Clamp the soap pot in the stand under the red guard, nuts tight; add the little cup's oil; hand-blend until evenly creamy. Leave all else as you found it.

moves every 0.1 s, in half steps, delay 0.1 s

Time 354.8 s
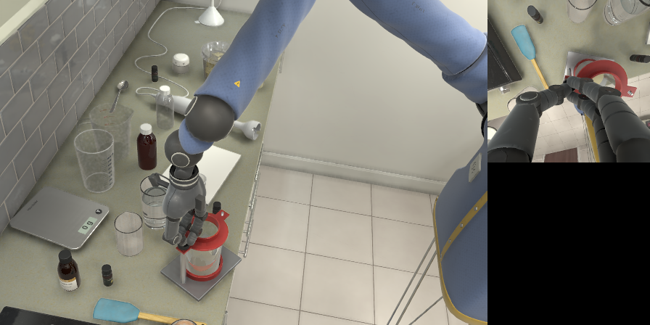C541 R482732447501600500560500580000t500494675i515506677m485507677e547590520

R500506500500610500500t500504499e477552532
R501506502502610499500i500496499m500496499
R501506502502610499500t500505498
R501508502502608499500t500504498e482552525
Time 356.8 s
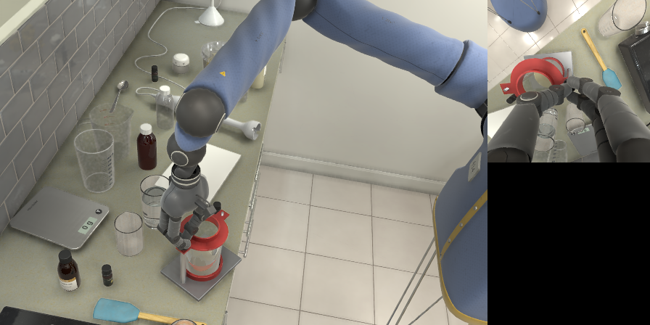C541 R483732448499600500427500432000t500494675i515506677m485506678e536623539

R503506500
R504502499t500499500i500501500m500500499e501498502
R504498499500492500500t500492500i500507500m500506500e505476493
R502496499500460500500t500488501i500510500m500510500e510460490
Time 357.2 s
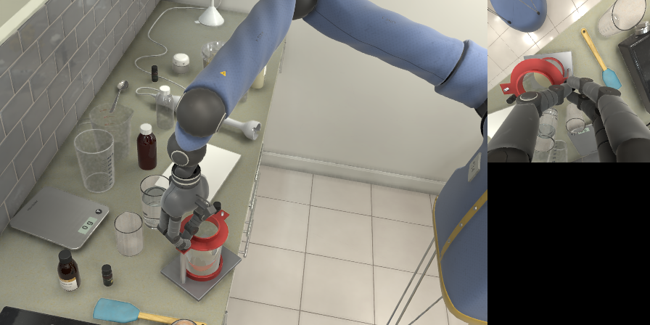C541 R483732448499600500427499432000t500494675i515506677m485507677e537622539

R502496499500426500500i500510501m500509501
R502496499500408500500m500506501e508468488
R500498500500400500500
R502498499500398500500
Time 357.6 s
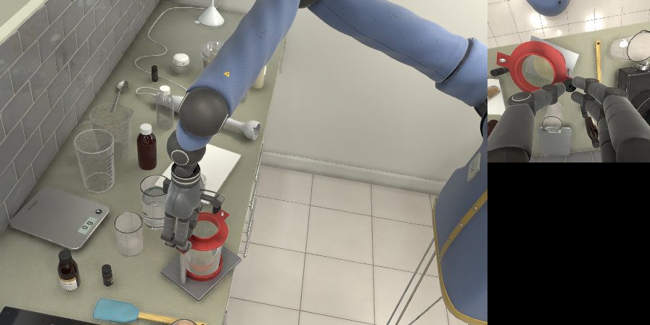C541 R482731448500600499472499404010t500482676i515516678m485516678e539614537

R500498497500398500500e508468481
R500498497500400500500e505476483
R500496497500406500500
R500498497500410500500
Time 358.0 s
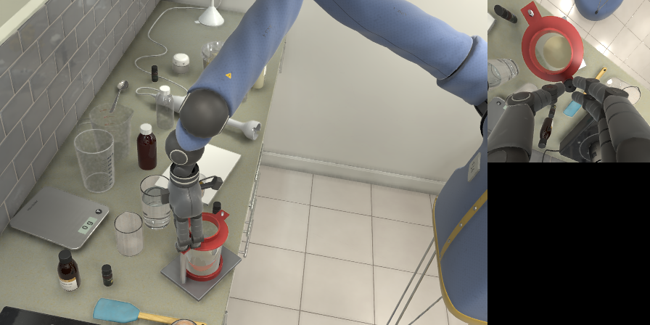C541 R482732448500600499544499410011t500482676i515516678m485516678e541607534

R500498497500408500500
R501496494498404501500
R502498496500398503500e511466473
R502498496501394502500
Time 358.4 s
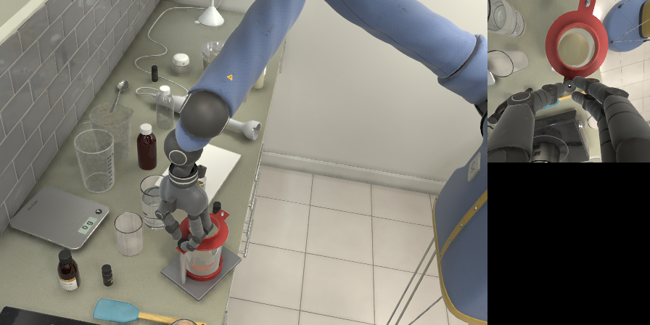C541 R482732448501600499591499459011t500482676i515516678m485516678e542602530

R502496496500394500500
R502496496500394500500e512466464
R500498497500392500500t500505500i500495500m500495500
R503496495500392500500
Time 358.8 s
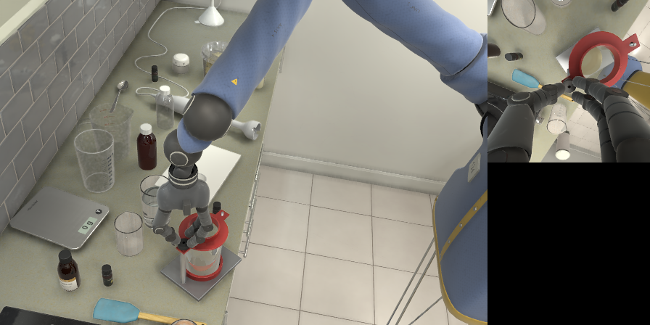C541 R482732447501600500594499535011t500482676i515516678m485516678e545593524

R503498495500392500500t500505500i500495500m500495500e514466460
R505498496500394500500t500505500i500495500m500500499
R503498497498404501500t500505500i500495500m500501500
R503502497498440501500t500501500i500499500m500499500
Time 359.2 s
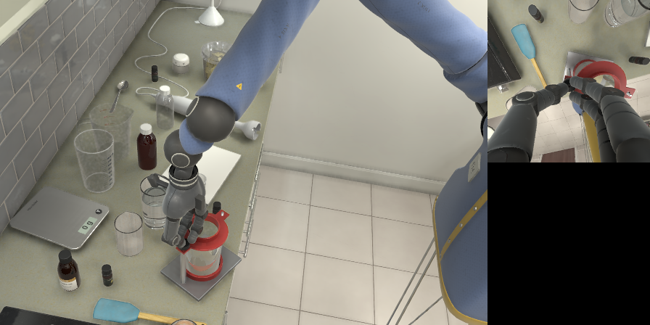C541 R482732447501600501543499590000t500489677i515510678m485512678e549585515

R502504499500488500500t500502498i500498499m500495499e489518509
R502504499500544500500t500505497i500497498m500493498e475546536
R500504500500588500500t500508497i500495498m500492498
R500504500500606500500t500508497
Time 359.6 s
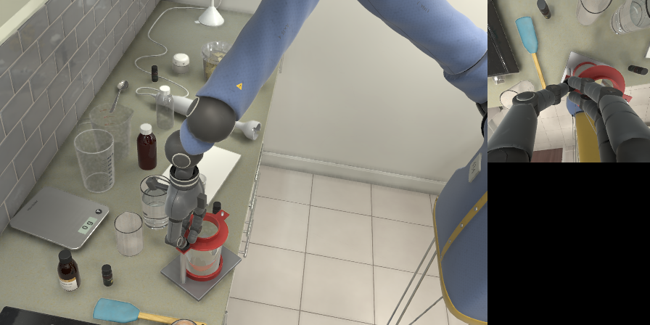C541 R482732447500600500546500589000t500489676i515507677m485509677e549586516

R501502502500610500500
R501500502500610500500e480548532
R504500502502610499500
R504502502502610499500
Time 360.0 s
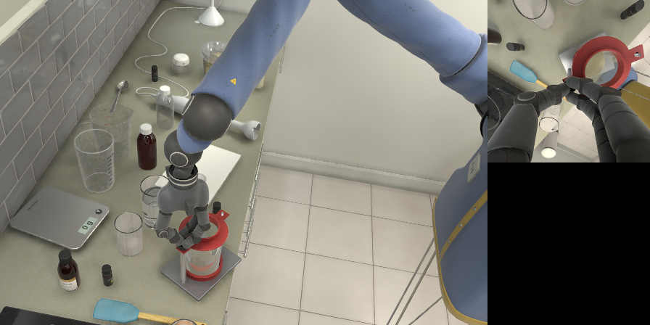C541 R482732447500600499595500531000t500490676i515505676m485505676e544595525

R504502502502610499500e480550526
R503502500502610499500
R504502499500608500500e484546521
R504502499500602500500e490530513
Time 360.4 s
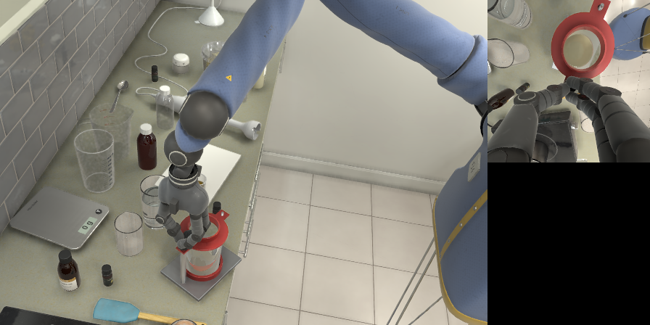C541 R482732448500600499589499454000t500491676i515505676m485505676e541604531

R504502499500594500500
R506502498502592499500e490532510
R506502498502596499500
R505502496500600500500e489540512
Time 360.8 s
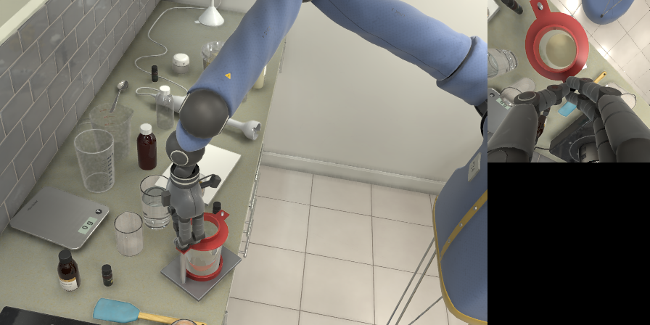C541 R482732448500600499540500408000t500491676i515505676m485505676e540609535

R505502496500604500500
R505502496499604498500e489542512
R505502496499604498500
R505502496500604500500
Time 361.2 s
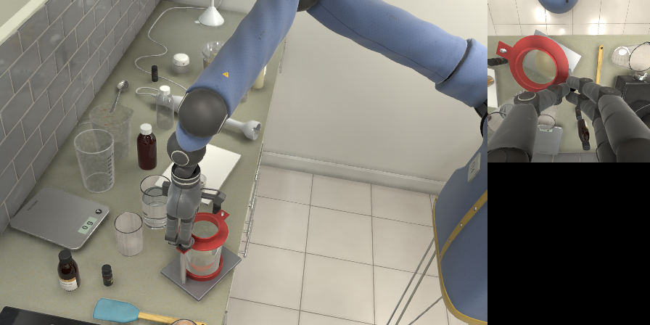C541 R483732448500600499468499405000t500491676i515505676m485505676e538616538

R502502496500590500500e491532505
R502502496500552500500
hold
hold
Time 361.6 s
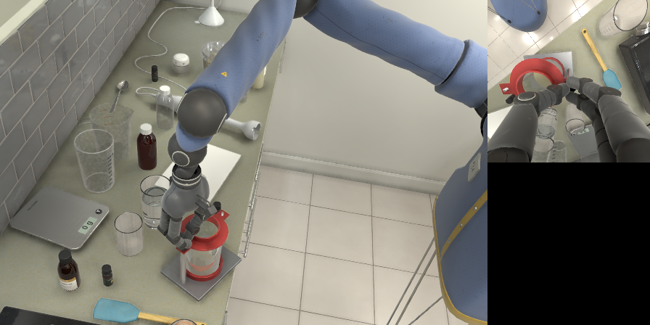C541 R483732448499600500427499432000t500491676i515505676m485505676e537621539

R500496497e500496497
R500492497500496500500t500503498i500502500m500501500e505476491
R500490497500464500500t500497499i500507501m500506501e510458487
R502492499500428500500t500492501i500511502m500511502e510456484
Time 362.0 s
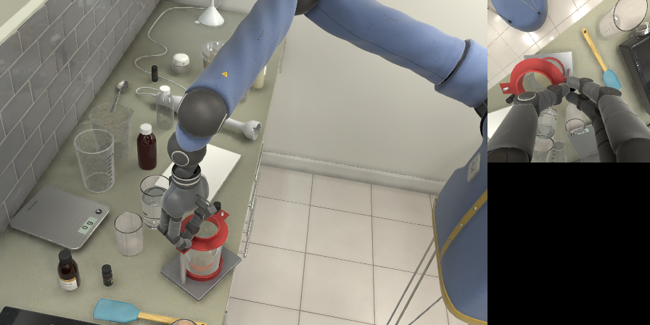C541 R483732448500600500429499429000t500490676i515506676m485505676e537619538

R502494499500408500500t500491501i500510502
R502498499500400500500m500507501
R499496498500400500500e507472484
R499498498500406500500
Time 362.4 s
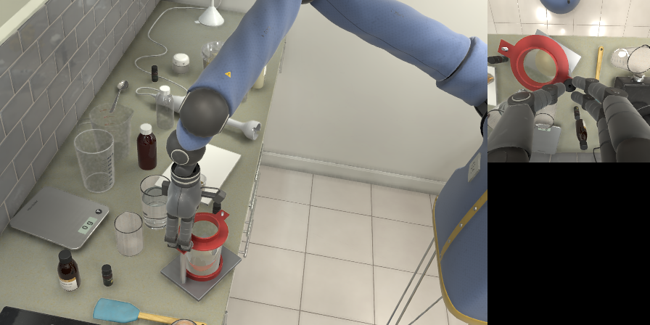C541 R482731448500600500489500401011t500482676i515516678m485516678e540611536

R500496497500412500500e504484489
R502498496500408500500
R500498497500402500500
R499498496498400501500
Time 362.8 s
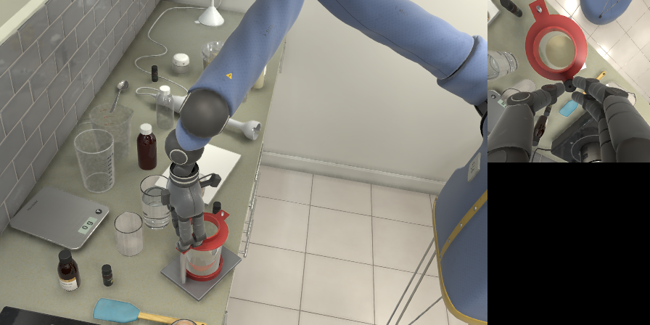C541 R482731448501600500554499416012t500482676i515516678m485516678e541605533

R502498496498398501500e510466474
R502498496500396500500
R502494496501394502500
R502496496501394502500e512466464
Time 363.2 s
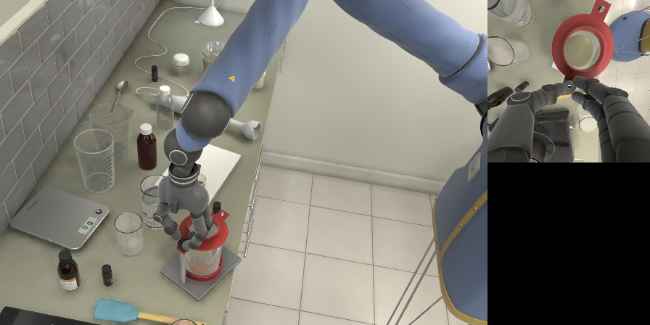C541 R482731448501600500597499475012t500482676i515516678m485516678e544597528

R500498497500394500500
R502498496500394500500t500504500i500495500m500495500e514466460
R503498497500392500500
R505496496500392500500t500504500i500495500m500495500
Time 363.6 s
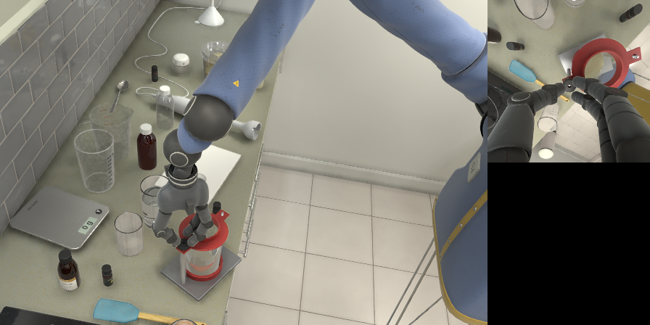C541 R482731447501600500586499550009t500483676i515515678m485515678e547589520

R505498496498390501500t500504500i500495500m500495500e516466456
R503498497498398501500t500504500i500495500m500495500
R502502496500438500500t500504500e502494480
R502508499500488500500t500504500i500497500m500497500e484528515
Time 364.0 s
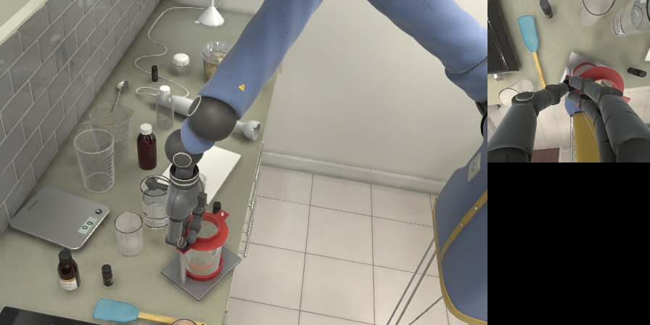C541 R482731447500600500529499596000t500488676i515509678m485509678e551581511

R500508497500546500500t500502499i500497499m500498499e464566560
R500506500500588500500t500504498i500496498m500496498e460578571
R498506501500606500500
R500504500500610500500t500505498i500498499m500497499
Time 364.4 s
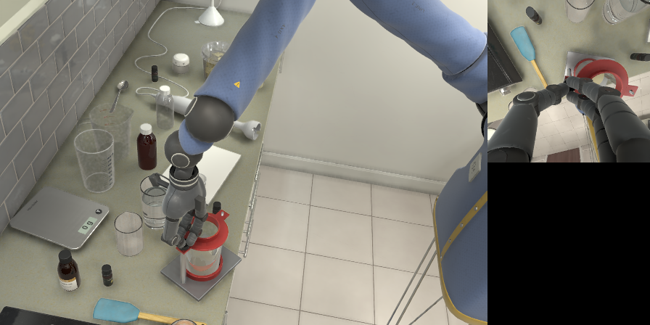C541 R482732447501600500562500578000t500489676i515505677m485506677e547590520

R502504499500612500500t500506497i500498499m500497499
R503502500502610499500t500506497i500498499m500497499e481548528
R503502500502608499500
R503502500502608499500
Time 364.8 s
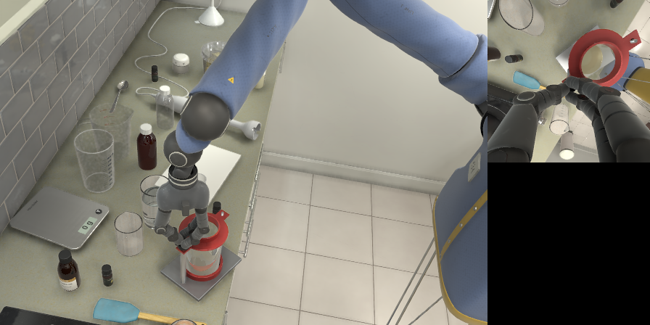C541 R482732447501600499599499512000t500490676i515504676m485504676e543599528

R506502501500580500500
R506502501500540500500
R504502499
Ri500498500
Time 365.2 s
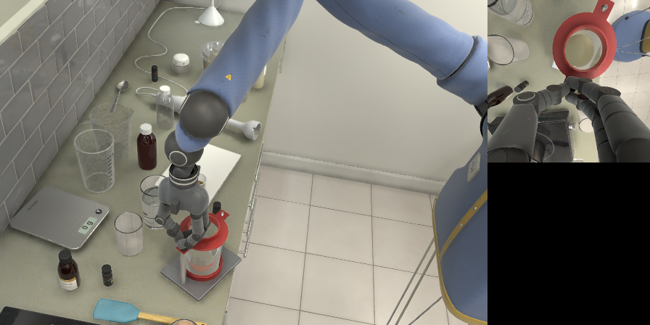C541 R482732448500600499594500467000t500490676i515503676m485504676e541606533

hold
R503494497t500503498i500501500m500501500e499496493
R503484497t500495500i500510502m500510502
R503482497t500486501i500519502m500518502
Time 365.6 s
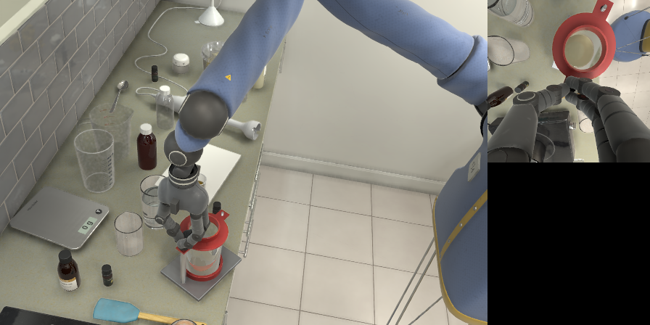C541 R482732448500600499594499466000t500491675i515504676m485505676e541605532

R504488499t500483502i500520502m500519502
Ri500514501
hold
Rt500498500
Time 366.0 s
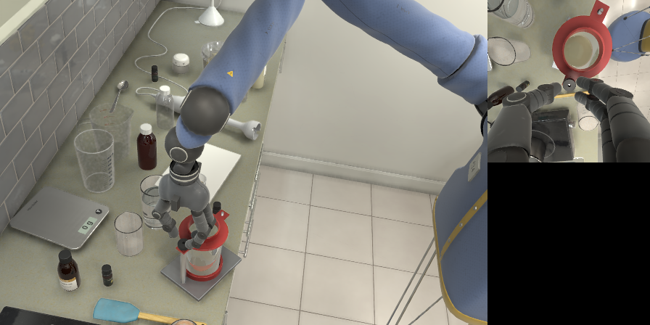C541 R482730448500600499594499466026t500474677i515524678m485523678e542604532

hold
hold
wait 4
R502508496
R501518494
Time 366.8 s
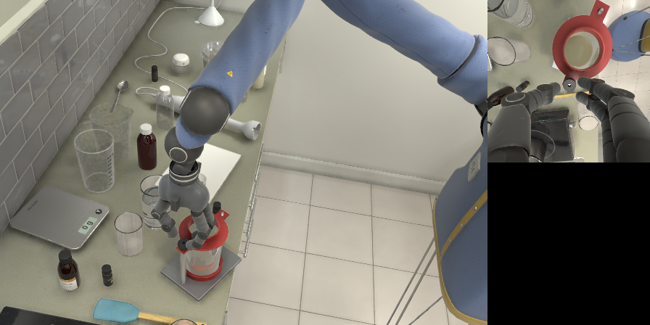C541 R482730448500600499594499466029t500473677i515525678m485525678e542604532

R499524496
R500522497
hold
hold
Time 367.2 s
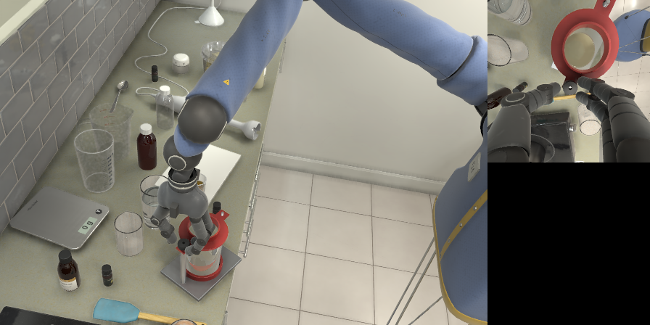C541 R482735447501600499594499466029t500473677i515525678m485525678e540607532

R503498497
Rt500505500i500495500m500495500
Rt500506500i500494500m500494500
hold
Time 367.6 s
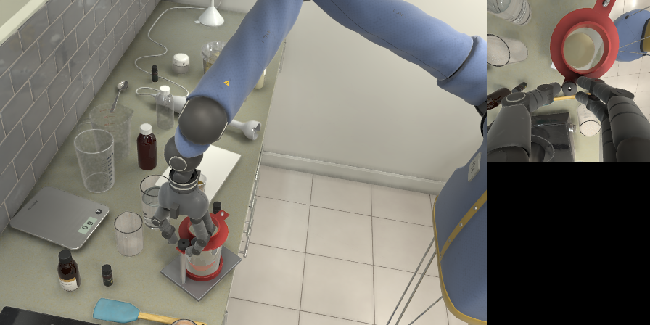C541 R482735447500600499594499466025t500476677i515523678m485523678e540607532

Rt500506500i500494500m500494500
Rt500501499i500499499m500499499
Rt500512495i500491496m500491496
Rt500523489i500483492m500483492
Rt500531485i500477490m500476490
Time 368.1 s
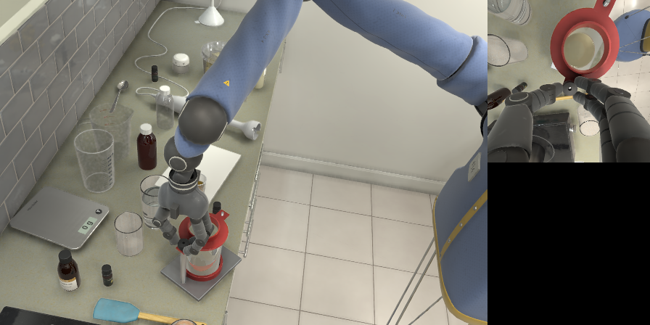C541 R482735447500600499594499466017t500479676i515519678m485518678e540607532

Rm500478491
R503500497
R503502497500502500500t500528486
R503504497500510500500
R503506497500518500500
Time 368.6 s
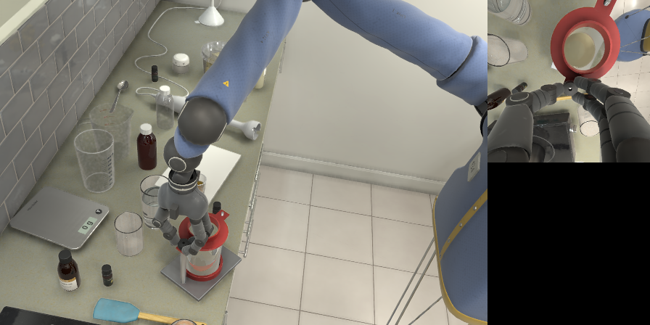C541 R482736447500600499594499466014t500481676i515518677m485517677e540607532

R503506497500526500500
R503506497502532499500
R503506497502534499500
R503506497500534500500
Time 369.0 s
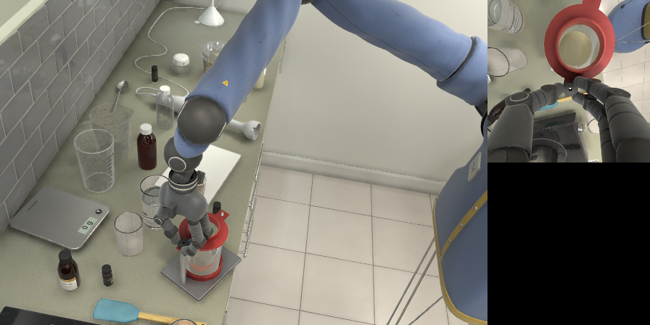C541 R482736447501600499586499450014t500481676i515518677m485517677e539610533

R503506497501534502500e495516504
R503506497500534500500
R503506497500534500500
R503506497500534500500
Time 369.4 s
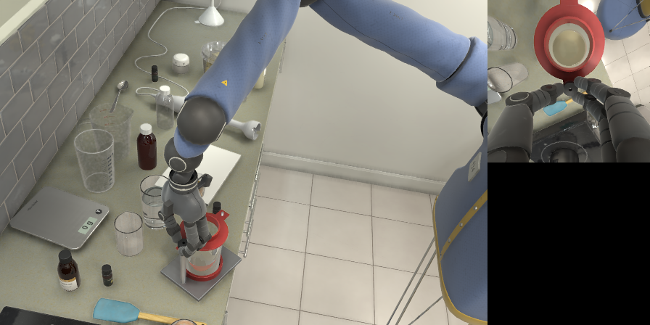C541 R482736448500600499572499430014t500481676i515518677m485517677e539612534

R503506497501534502500
R503504497500534500500
R503506497500534500500
R503506497502534499500e496514498
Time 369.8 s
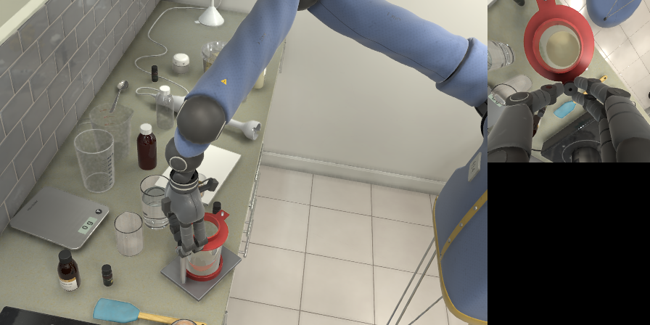C541 R482736448500600499553499415014t500481676i515518677m485517677e538615536

R505504496502534499500
R503506495500534500500
R503506497500534500500
R503504497500534500500e498500494
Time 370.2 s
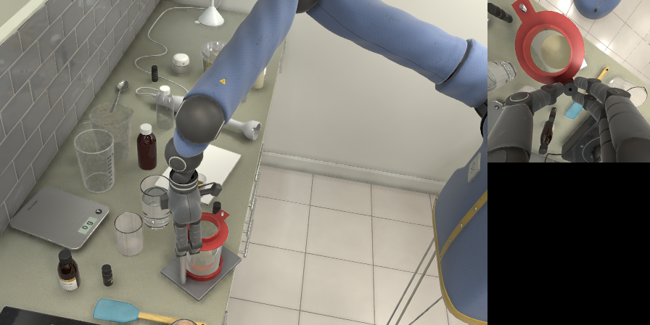C541 R482736448500600499530499405014t500481676i515518677m485517677e538617537

R503506495501534502500e502484486
R503504495501530502500
R502504496500520500500
hold
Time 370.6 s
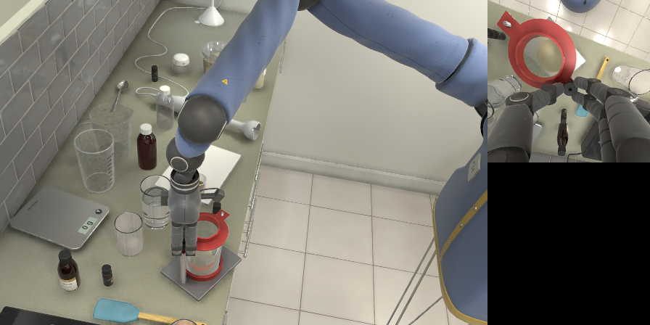C541 R482736448499600499508499400014t500481676i515518677m485516677e538615536

hold
R502500496
R502494496t500522490i500483494m500485494
Rt500508497i500494498m500495498
Rt500499500i500501500m500501500
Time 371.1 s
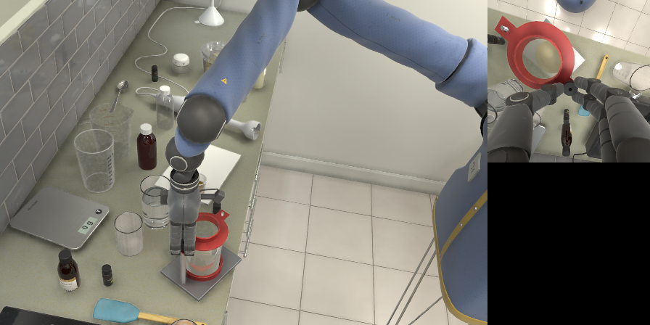C541 R482736448500600499504499400014t500481676i515518677m485517677e538616536

Rt500498500i500502500m500502500
R502496496t500497500i500503500m500503500
Ri500503500
Rm500502500
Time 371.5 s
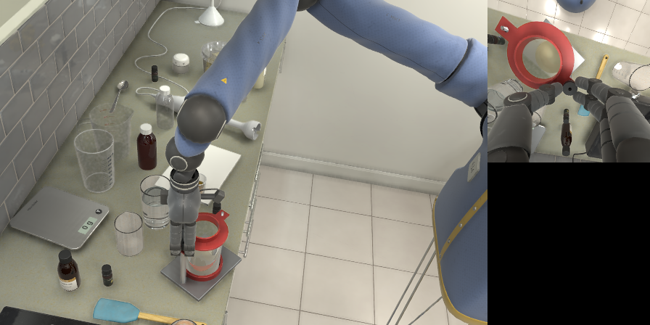C541 R482735448500600499504499400020t500477676i515521678m485519677e538615536

hold
R503496497
R503484497
R503472497
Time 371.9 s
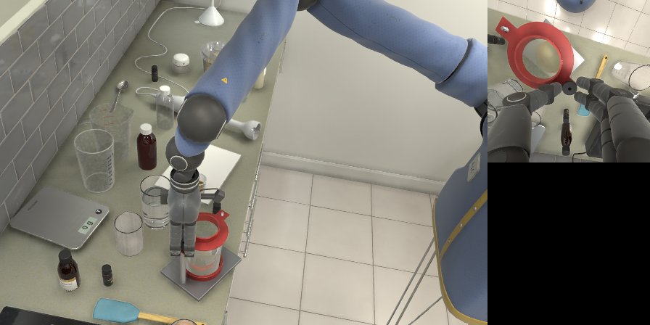C541 R482735448500600499504499400023t500476676i515523678m485521678e538615536

R503476497t500499500m500502500
Ri500501500m500503500
Rt500498500
hold
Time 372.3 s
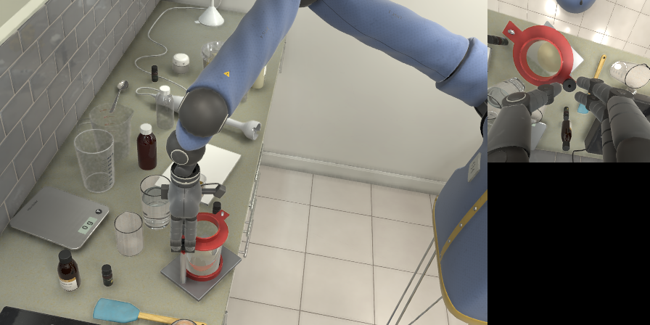C541 R482732448500600499504499400025t500476676i515523678m485523678e539613537

R500498497500494500500t500504500i500497500m500497500e499496493
R500498497500458500500i500496500e503484487
R500496497500420500500
R500498497501400502500t500504500i500496500m500496500
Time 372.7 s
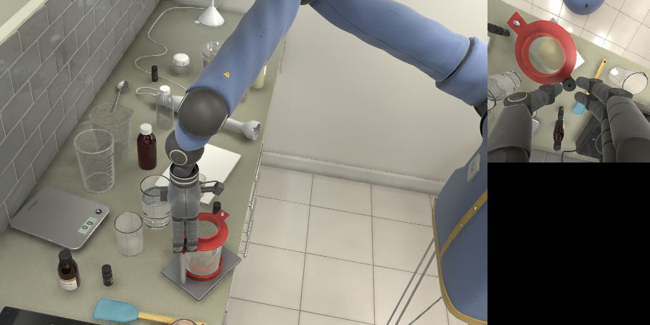C541 R482732448500600499524499403020t500478676i515521678m485521678e539611536

R500498497500396500500t500504500i500496500e508466475
R500498497500396500500t500504500i500496500m500496500
R502496496500396500500t500504500i500496500m500496500
R502498496500396500500t500504500i500496500m500496500e510466471
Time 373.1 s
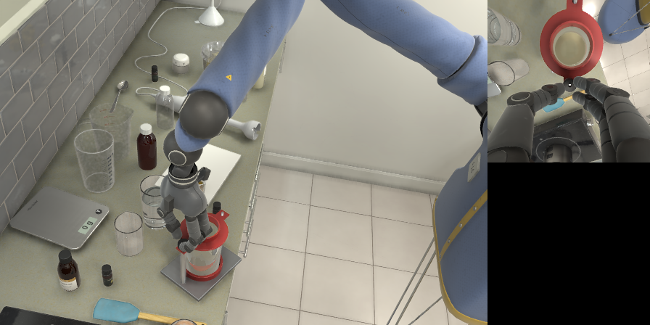C541 R482732448501600499584499446012t500483676i515517678m485518678e541604531

R502498496500396500500t500504500i500496500m500496500
R502496496501394502500t500504500i500496500m500496500
R502496496500392503500t500504500i500496500m500496500e514462466
R502496496498392501500t500504500i500496500m500496500
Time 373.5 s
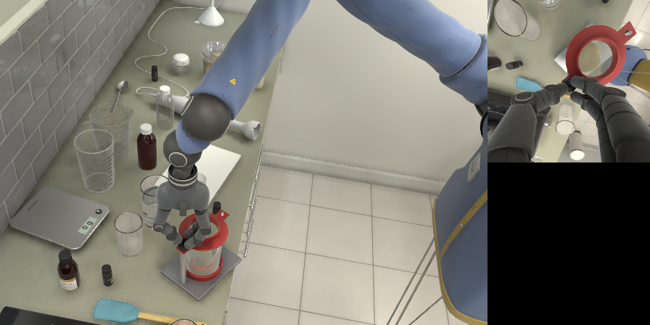C541 R482732447501600500598499520003t500487676i515512678m485513678e544595525

R502496496500392500500t500504500i500496500m500496500
R503498497500392500500i500496500m500496500e516466456
R505498496500390500500t500501500i500499500m500500501
R505500496500418500500t500503499i500497499m500498499
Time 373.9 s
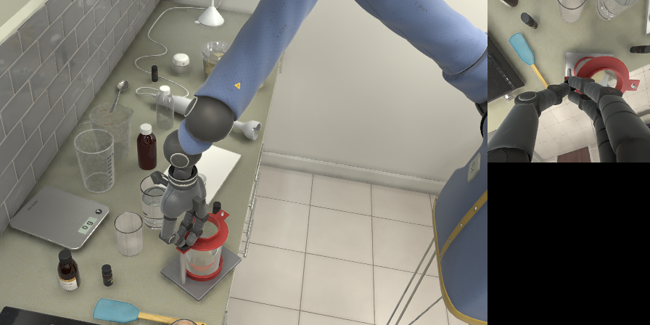C541 R482732447501600500555499584000t500492676i515508678m485509678e548587517

R503506497500462500500t500506497i500495498m500496498e493508495
R500508500500520500500t500507497m500495498e477540532
R498506501500572500500
R498506501500602500500
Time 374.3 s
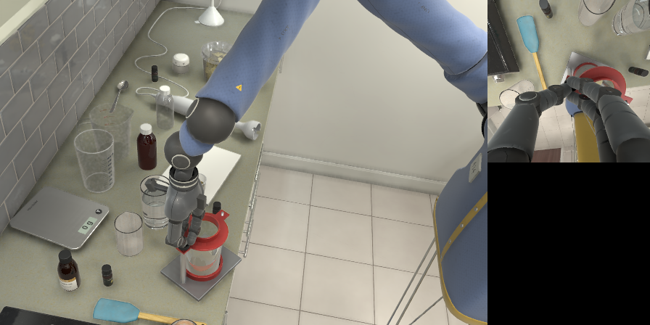C541 R482732446501600500543500590000t500494675i515506677m485507677e548586516

R501506502500612500500
R503506500500612500500
R503506500502610499500e480550529
R501506502502610499500
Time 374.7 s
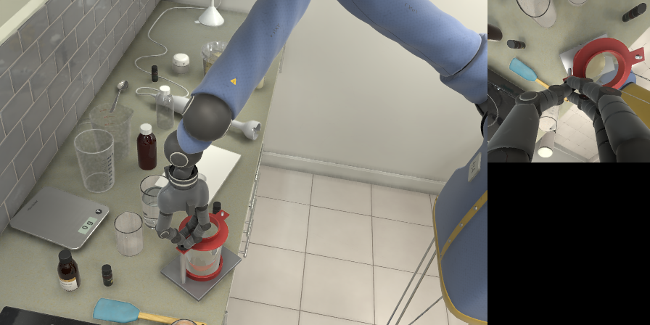C541 R482732447500600499594500534000t500494675i515506677m485507677e544596525

R503506500502610499500
R503506500502608499500e482552525
R503506500500608500500
R504506502500606500500e489534514
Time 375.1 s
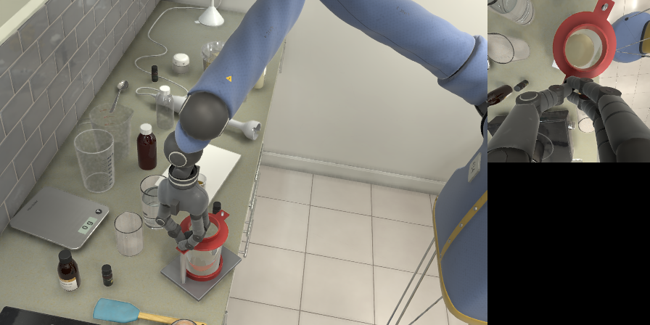C541 R481732447500600499591500459000t500494675i515506677m485507677e541604531

R506506501502600499500
R506506501502594499500e489532509
R504506499500594500500
R506506501499600498500e489542514
